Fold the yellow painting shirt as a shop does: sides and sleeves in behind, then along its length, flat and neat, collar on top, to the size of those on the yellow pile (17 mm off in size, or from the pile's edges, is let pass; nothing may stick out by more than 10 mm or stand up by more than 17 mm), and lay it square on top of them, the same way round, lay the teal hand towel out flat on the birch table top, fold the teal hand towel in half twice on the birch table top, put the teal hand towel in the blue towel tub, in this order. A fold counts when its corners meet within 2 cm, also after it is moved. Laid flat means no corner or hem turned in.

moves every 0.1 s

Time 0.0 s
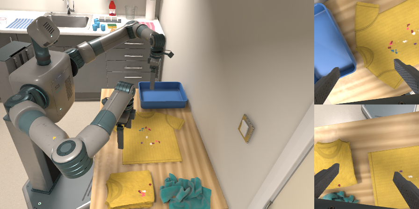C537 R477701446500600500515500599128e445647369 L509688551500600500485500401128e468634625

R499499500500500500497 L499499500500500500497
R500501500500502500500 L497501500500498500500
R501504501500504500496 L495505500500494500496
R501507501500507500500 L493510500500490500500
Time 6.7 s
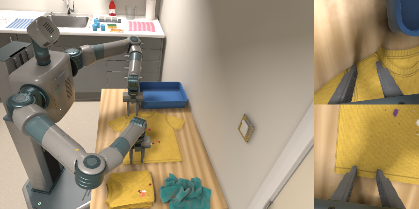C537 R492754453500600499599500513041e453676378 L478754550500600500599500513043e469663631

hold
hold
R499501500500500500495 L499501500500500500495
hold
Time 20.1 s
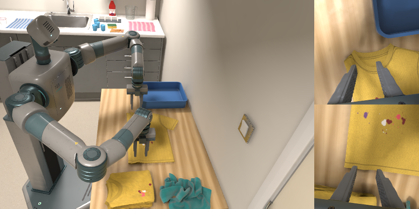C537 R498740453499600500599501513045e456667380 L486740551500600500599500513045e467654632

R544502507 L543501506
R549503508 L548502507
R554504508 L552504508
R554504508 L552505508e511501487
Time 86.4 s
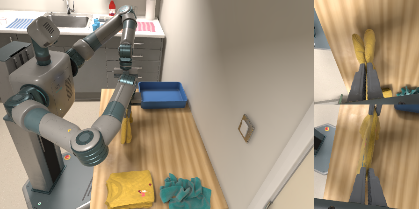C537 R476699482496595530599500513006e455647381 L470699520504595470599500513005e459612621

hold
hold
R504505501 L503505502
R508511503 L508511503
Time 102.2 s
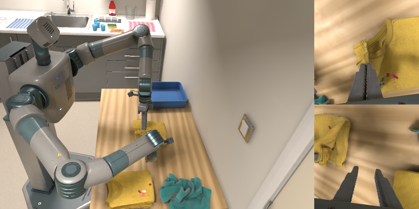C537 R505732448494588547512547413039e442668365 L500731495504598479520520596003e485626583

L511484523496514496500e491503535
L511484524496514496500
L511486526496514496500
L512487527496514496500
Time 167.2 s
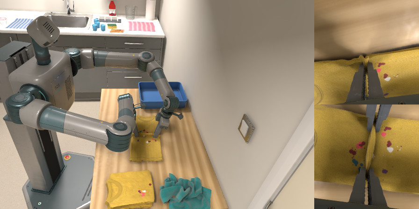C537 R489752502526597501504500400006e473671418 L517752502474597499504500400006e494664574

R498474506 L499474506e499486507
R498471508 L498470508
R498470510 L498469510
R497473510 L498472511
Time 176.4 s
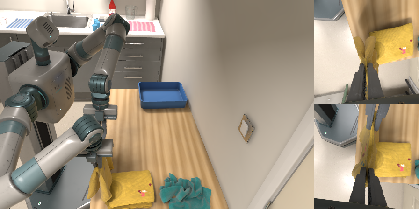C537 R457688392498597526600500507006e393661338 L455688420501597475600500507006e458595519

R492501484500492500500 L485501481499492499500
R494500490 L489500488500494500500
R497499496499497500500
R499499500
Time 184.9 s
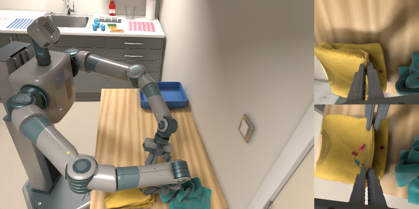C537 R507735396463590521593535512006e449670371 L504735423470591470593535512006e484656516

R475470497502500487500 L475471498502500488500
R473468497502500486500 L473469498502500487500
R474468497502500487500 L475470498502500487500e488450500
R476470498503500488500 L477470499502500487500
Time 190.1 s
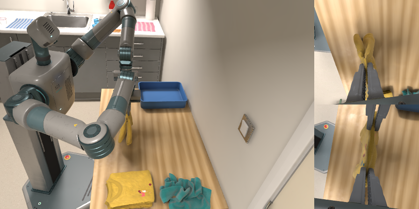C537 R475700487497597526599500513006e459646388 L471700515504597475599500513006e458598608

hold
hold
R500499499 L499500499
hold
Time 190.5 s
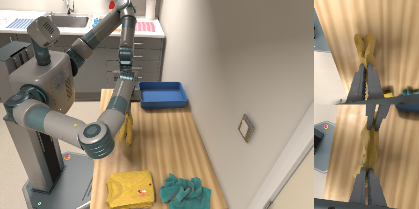C537 R475700487497597526599500513006e459646388 L471700515504597475599500513006e458598608

hold
hold
hold
hold
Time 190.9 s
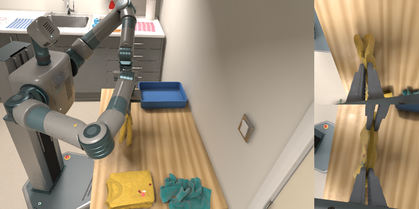C537 R475700487497597526599500513006e459646388 L471700515504597475599500513006e458598608

hold
hold
R503505501 L503505501e508512505
R507512503 L508511503e514522508
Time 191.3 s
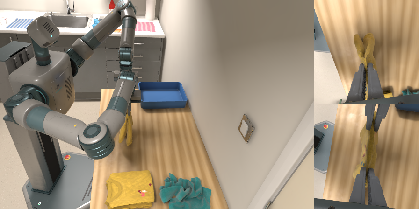C537 R476701487497597526599500513006e459646388 L472701515504597475599500513006e459599608

R512517505 L513516505e516525508
R515518506 L515518506e513520506
R517518505 L516518505
R517519504 L516519504e514523505
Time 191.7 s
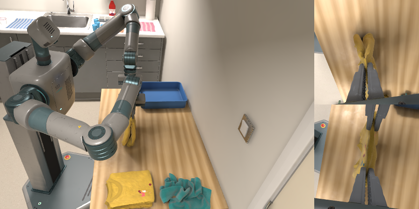C537 R481707489496597526599500513006e461651390 L477707516503597475599500513006e464606610

R519520503 L519520504e517530506
R522521503 L522522504e517530505
R525523504 L526523504e515525502
R527524504 L528524504e513522500
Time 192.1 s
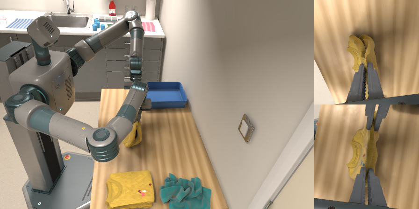C537 R489715490496597526599500513006e463656393 L486715518503597475599500513006e469616611

R528524504 L529524504e513521498
R529524504 L529524504
R529524504 L528523504e514530501
R528524504 L527523505e513533503
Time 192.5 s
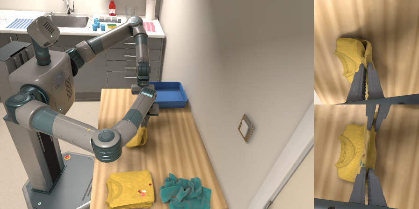C537 R500724492496597526599500513006e466661397 L496724519503597475599500513006e473623611

R526522504 L525522505e511529502
R524520504 L524521504e510522498
R522519503 L522520503e509517496
R521519502 L521519503e508515496
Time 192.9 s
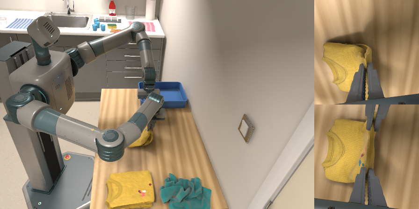C537 R508731493496597526599500513006e468666401 L505731520503597475599500513006e477632611

R520519503 L521518503e508515495
R520519503 L520518503e508516495
R519517503 L519517503e508515494
R518517502 L518517502e507514495
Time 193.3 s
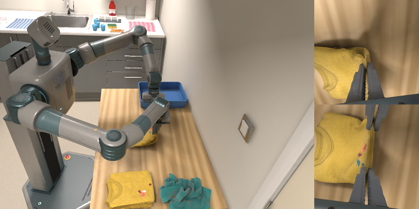C537 R516738494496597526599500513006e469670406 L512738521503597475599500513006e479637610

R517516502 L518516502e507514494
R517515502 L517516502e507515494
R517515502 L517515502e507513493
R516515502 L516515502
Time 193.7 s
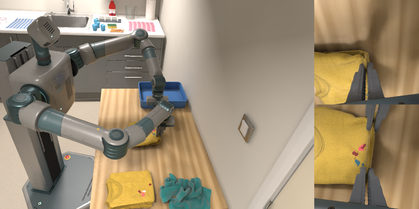C537 R522744495496597526599500513006e471673411 L518744522503597475599500513006e481642608

R516514502 L515514502
R514512502 L514512502
R509508501 L509508501
R504504500
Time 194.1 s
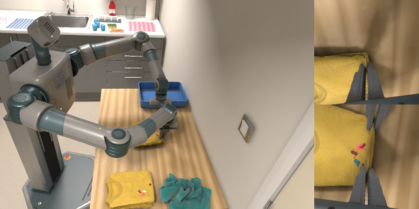C537 R527748495496597526599500513006e471676415 L523748523503597475599500513006e483645606

L500500500
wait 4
L499499499
hold
hold
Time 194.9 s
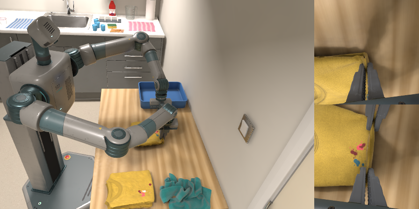C537 R527748495497597526599500513006e472676415 L523748523503597475599500513006e483645606

R500499499500500500506 L500499500500500500507
R502499500500500500519 L502499500500500500519
R503498500 L504498500
R504498501500500500517 L505498500500500500517
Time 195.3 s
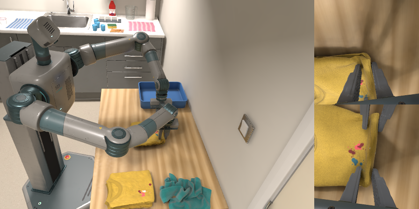C537 R528748495497597526599500513025e472676416 L524748523503597475599500513025e483646606

R506497500 L505497500
R507497500500500500518 L506497500500500500518
R506496500 L506496500
R505495501 L505495501
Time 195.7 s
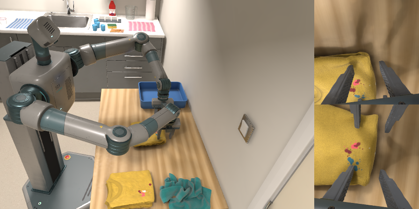C537 R530748496496597525599500513060e472676418 L526748523503597475599500513060e483646606

R503494499 L503494502
R501492497500500499497 L500492503500500499497
R500489493 L498489505
R499485491500500500496 L497485507500500500496
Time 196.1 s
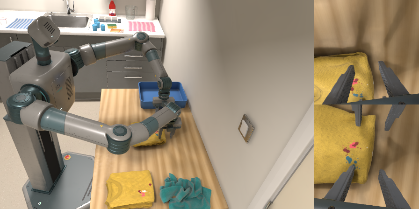C537 R531746495497597525599500513057e472675418 L527745524504597475599500513057e482645607

R498480488 L495481509
R498476486500500500497 L494476512500500500497
R498471482 L492471515e488486515
R497469481 L492468516e488485514
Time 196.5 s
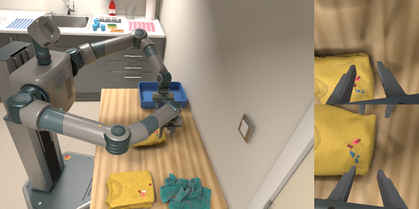C537 R531738490497597525599500513050e472671414 L526738528504597474599500513050e479642612

R497476486 L493476512
R498487492
hold
hold
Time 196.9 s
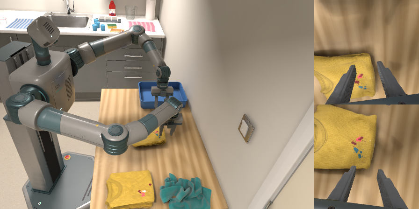C537 R530732487497597525599500513050e471667411 L524732532504597474599500513050e476638615

hold
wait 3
L499499499
hold
hold
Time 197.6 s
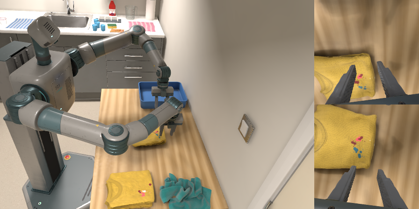C537 R531732487497597525599500513050e471667411 L524732532504597475599500513050e476638615

R497497488501505502500 L496497494500494502500
R495495476502510504500 L493495488500488503500
R493494467502514505500 L490494484500484504500
R492494465502515505497 L489494482500482504500
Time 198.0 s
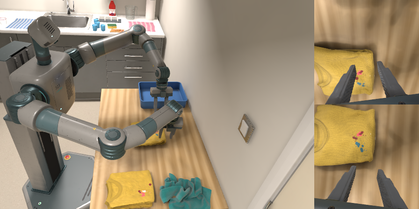C537 R529731479496596527600504501050e469667405 L522731528503597475596503527050e477637613

R492495467502516505500 L489495482500482505500
R493495469502516506500 L489496483499482505500
R493496470502516506500 L489497482499482505500e506491484
R492496471502515506500 L488497482500482504497
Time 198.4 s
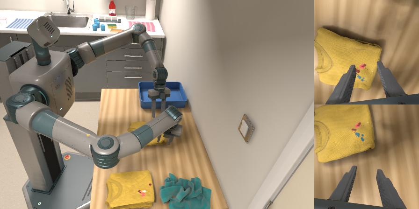C537 R527730469495595531598511482047e464668395 L519730522503597475588509547050e478634609

R491496473502515506500 L488497481500482504500
R491496475502515506500 L487497480500483504500
R491497477502516506500 L487498480500483505500
R490497480502516505500 L487499480499482505500
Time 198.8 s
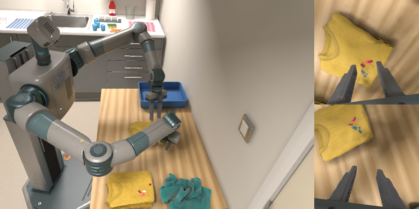C537 R524729460495594534592518465047e460668386 L514730515503597476575513564047e480630603

R490498482502515505500 L488499480499482505500
R489498484502516506500 L487499480500482504500
R488499486501516507500 L486499479500482504500e507496480
R487500487501517508500 L485500477501482504497
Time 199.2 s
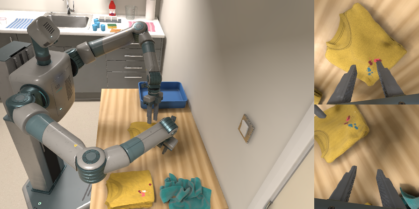C537 R520729455495593537582525448047e455668379 L510730508503597477558517579046e481627597

R486501488501518509500 L484501475501482504500
R485502489501519509500e490498486 L483502473501482504500
R483502488501519509500e490499486 L482503471501482504500
R483502489501518509500 L482503471500482504500
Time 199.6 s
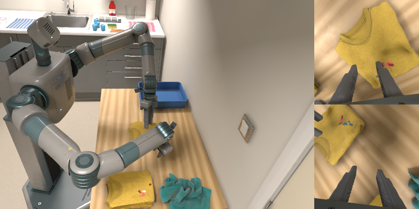C537 R515730451494592540565534432047e451668374 L504731499503598479539518590044e483624587

R483502490501518509500 L482503471500482504500e507492463
R483503491501518509500 L481505471501482504497
R484504492501519509500 L482506472501482504500
R485504492501519509500 L483508474501482504500
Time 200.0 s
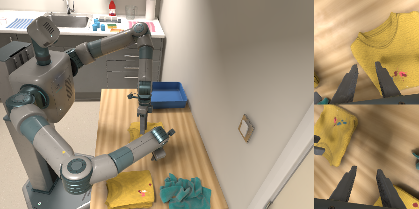C537 R509731448493590543544541420047e446668369 L498733489503598481517518597041e485620574

R487504494501519509500 L485508477501482504500
R489502496501518509500 L486508479500482504500
R491501498501518509500 L488508484500482504500
R494500499501517508500 L490509488501483503500e504507481
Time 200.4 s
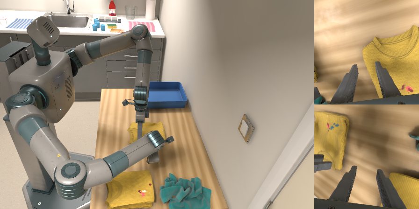C537 R506732446494589546521546414047e442668365 L494736482502598482495518598041e485619563

R496500499500512506500 L492511492502488502500e507516487
L493515494503494502500
R499499501500502501500 L495519497503498501500
L496522498503500501500
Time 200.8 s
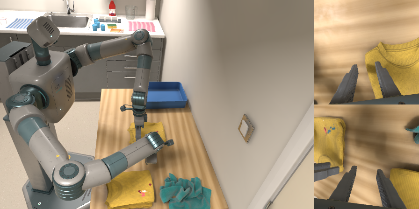C537 R506732446494588546512547412047e441669364 L492742479501599486487514598041e487624558

L497522499503500500500
R499499501 L496521500503500500500
L497518500503500500500
L498515500e506519495
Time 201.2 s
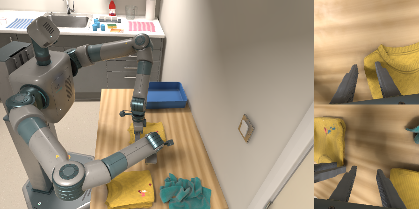C537 R505732445494588547512547413047e441669364 L491749479501599490487510599041e488628553

L498512501502500500500e506520499
L499510501e506520502
L499506501e504514501
hold
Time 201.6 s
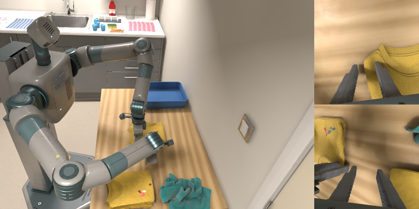C537 R506732446494588547512547413047e441669364 L491752479501600491487509599041e490634553

hold
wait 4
R499499502
R500499503
hold
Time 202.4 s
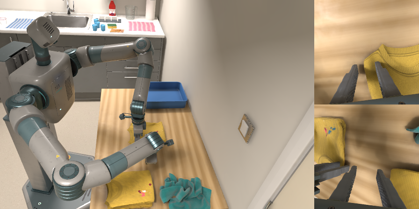C537 R506732446494588547512547413047e441669364 L491752479501600491487509599041e490634553

hold
hold
hold
L498500502500500500494
L498500504500500500489
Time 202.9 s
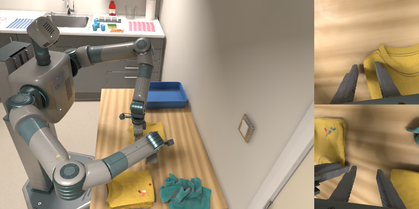C537 R506733446494588547512547413047e441669364 L491752479501600492487508599035e490634553

L498500504
L499501504500500500495
L499501505
L499500505500500500494
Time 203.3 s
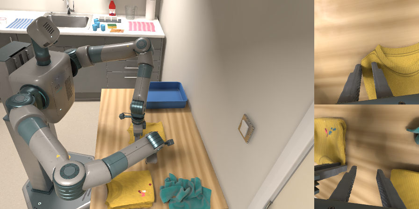C537 R506732446494588547512547413047e441669364 L490752480501600492487508599025e490634554

L498500505
L499500505499500500496
L499500505
L499500505500500500494
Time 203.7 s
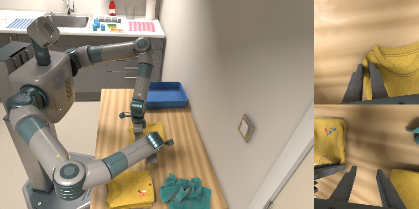C537 R506732446494588547512547413047e441669364 L490752481501600491487509599015e490634555

L498501505
L498501505500500500495
L498501505
hold
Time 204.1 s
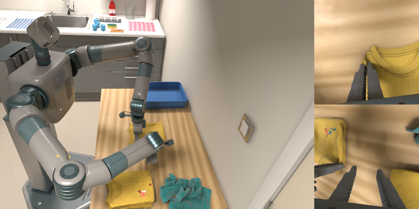C537 R506732446494588547512547413047e441669364 L490753483501600491487509599005e490634556

L499500504
L499500503
hold
hold
hold
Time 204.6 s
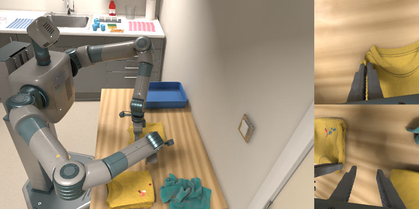C537 R506733446494588547512547413047e441669364 L490753483501600491487509599005e490634557

L501491504499502500500
L503482506498503500500
L505474508498504499500
L505473509497505499500
